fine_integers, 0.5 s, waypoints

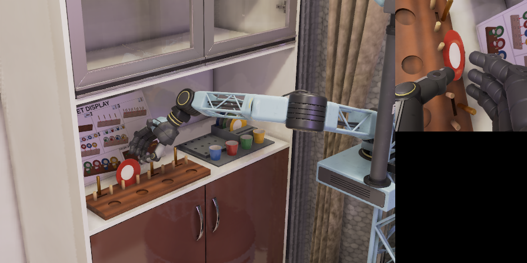R 611 711 136, 42 54 -73, 91 -18 38, 20, tips 0 -22 176, 30 20 178, 0 21 178, -30 20 178. Camera -949 1700 970, 72 -58 -37, -63 -77 -1
61130,71076,13562,-20562,-19307,-10951,2019,0,-2243,17585,3034,2045,17832,0,2106,17843,-3034,2047,17841

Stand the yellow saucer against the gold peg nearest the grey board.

66380,51584,13949,-20768,-21755,-10273,2035,0,-2311,17582,3034,2084,17844,0,2119,17842,-3034,2010,17838
